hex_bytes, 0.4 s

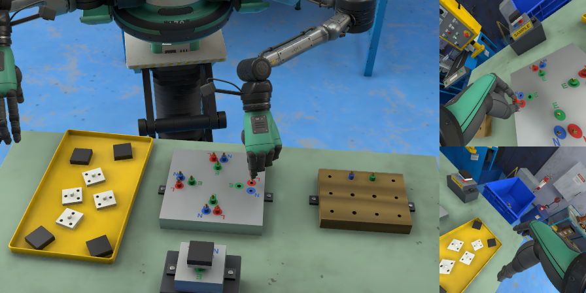R -389 725 869, 0 100 0, 15 0 -99, 96, tips 15 -12 123, 21 106 124, 4 106 125, -13 107 122, -28 104 102. L 74 921 922, 0 100 0, -15 0 99, 1, tips 15 -36 124, 16 -57 126, 7 -45 63, -10 -42 56, -22 -41 51. Base. Camera 997, 0 68 74, 100 0 0

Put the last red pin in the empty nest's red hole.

8008008008008008000008008008008008008008008008008008008008008008008047FE8708318097FDFFF800800800800800800800800800800800800800800800800800800
